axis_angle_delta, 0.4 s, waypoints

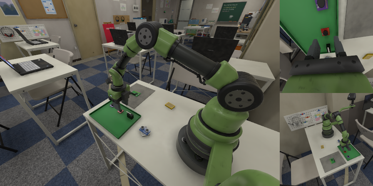R 379 44 58, 0 0 -100, 0 -100 0, 42. Camera 54 311 423, 50 -64 -58, -79 -61 0

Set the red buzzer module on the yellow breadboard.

position: 1.1 0.0 -4.1; rotation: -0.81 -0.56 -0.16 0.1
